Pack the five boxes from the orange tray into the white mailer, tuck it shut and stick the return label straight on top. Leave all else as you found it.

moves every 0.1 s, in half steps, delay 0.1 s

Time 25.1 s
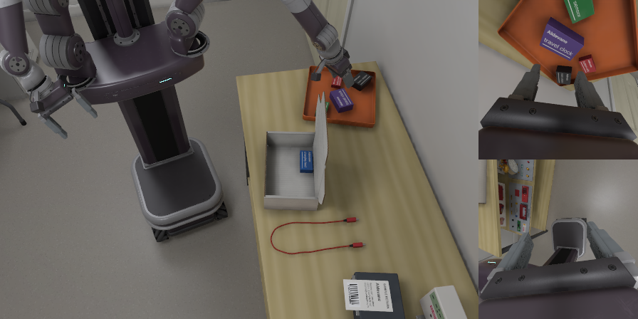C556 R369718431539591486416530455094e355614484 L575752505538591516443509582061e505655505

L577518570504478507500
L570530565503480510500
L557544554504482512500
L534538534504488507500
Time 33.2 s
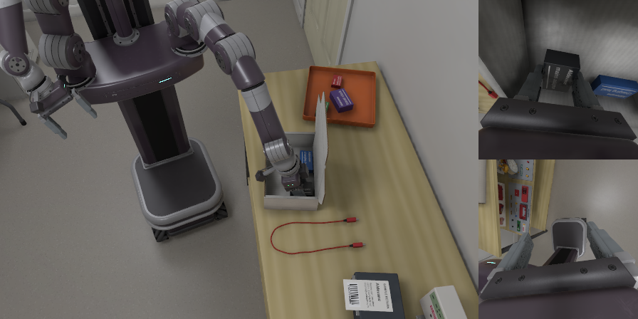C556 R369718430539591486416529455094e355614484 L530776407536593498507500600057e482675451

hold
L500478500
L500442500
L498416501
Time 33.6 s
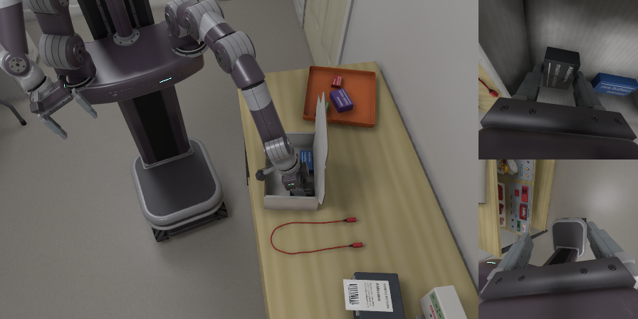C556 R369718430539591486416529455094e355614484 L530773407536593498507500600055e482674452

L498410501
L498412505498498501500
L498414514498496501500
L498432539496490500500
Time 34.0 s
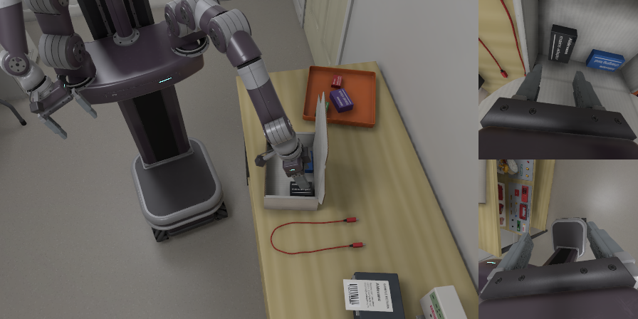C556 R369718430539591486416529455094e355614484 L530754408536593497506501600055e480661455

L495464573490480498500
L492486597487474497497
L492496606486472498500
L492500606485472501500
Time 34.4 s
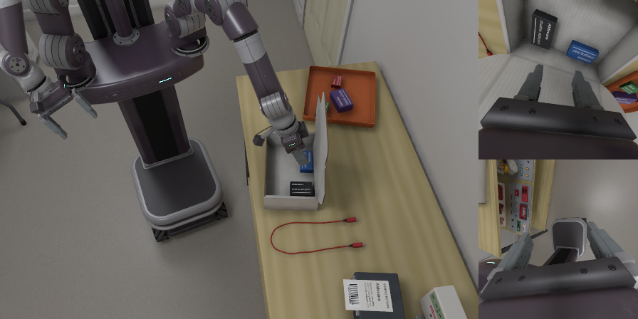C556 R369718430539591486416529455094e355614484 L529747424538592495492509599052e478647465

L491502604485470501500
L490502607487470500500
L490500607488470499500
L493500605491470500500e487488558
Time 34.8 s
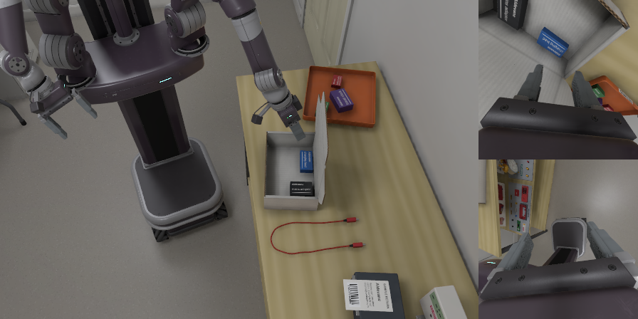C556 R369718430539591486416529455094e355614484 L526748447540592493471520593052e476640478

L502502607494468501500e494490553
Re500498500 L512506606497466499500
L526508606499466498500
L540508599499468498500
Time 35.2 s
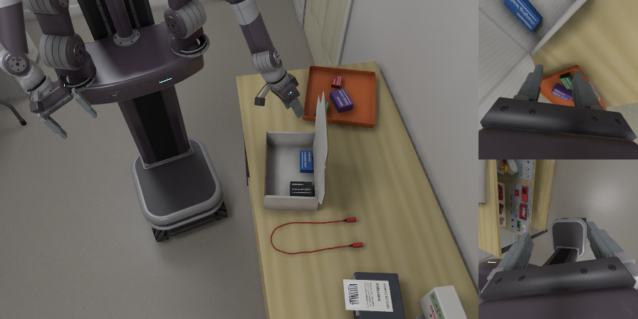C556 R369718431539591486416529455094e355614484 L528749472541591499447525581052e474638494

L552510592498468501500
L563510587499468503500
L571512580501470502500
L574512579505470504500
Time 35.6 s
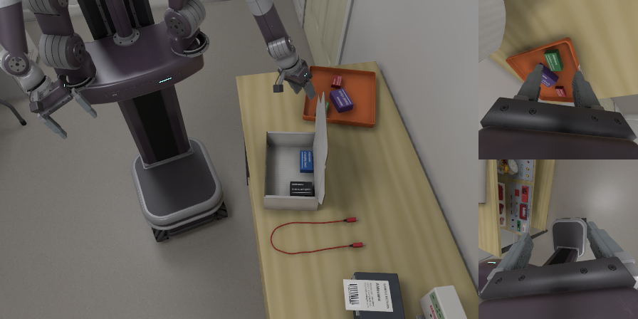C556 R369718431540591486416530455094e355614484 L539751488539592505432525569052e481640499

L576512578507470505500
L575512576508470507500
L574512577512470510500
L573512575513470511500
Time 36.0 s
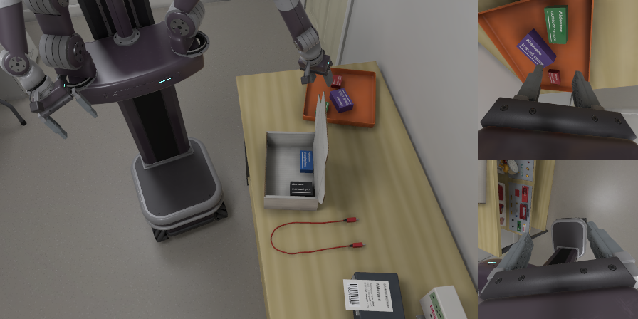C556 R369718431540591486416530455094e355614484 L554754505531593518417518552052e496643503

L571512576512470514500
L564520571512472514500
L553538558512476514500
L535538541510482511500
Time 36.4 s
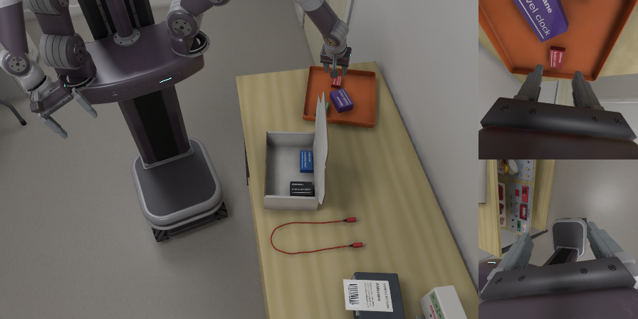C556 R369718431539591486416529455094e355614484 L570760522513594532405502532052e512659509

L514518518
L502502504
hold
hold
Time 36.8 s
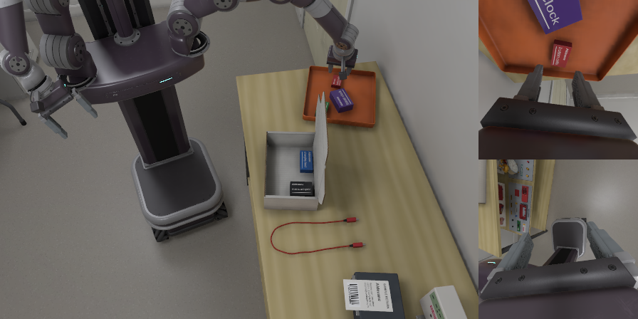C556 R369718431539591486416529455094e355614484 L572763524510593534404500529052e515664509

L499520507
L499540512500498500495
L498544510
L496538505500500500496
